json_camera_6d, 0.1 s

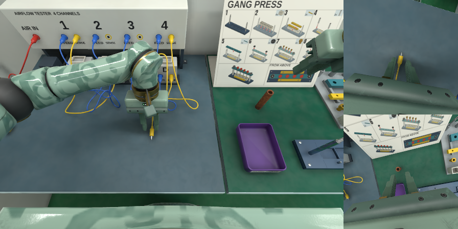R 340 -115 415, 0 18 98, 100 0 0, 26. L -66 36 511, 0 74 67, -100 -1 1, 26. Base. Head 0 59. Camera 508, 0 -51 -86
{"right": {"position": [0.340, -0.115, 0.415], "rotation": [0.003, -0.984, 0.179, 1.000, 0.003, 0.002], "gripper": 0.026}, "left": {"position": [-0.066, 0.036, 0.511], "rotation": [-0.010, 0.674, -0.739, -1.000, -0.008, 0.007], "gripper": 0.026}, "base": [0.000, 0.000, 0.000], "head": [0.002, 1.030]}

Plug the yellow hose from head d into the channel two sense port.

{"right": {"position": [0.340, -0.115, 0.414], "rotation": [0.003, -0.984, 0.178, 1.000, 0.003, 0.001], "gripper": 0.026}, "left": {"position": [-0.066, 0.048, 0.527], "rotation": [-0.018, 0.729, -0.684, -1.000, -0.016, 0.010], "gripper": 0.026}, "base": [0.000, 0.000, 0.000], "head": [0.002, 1.029]}
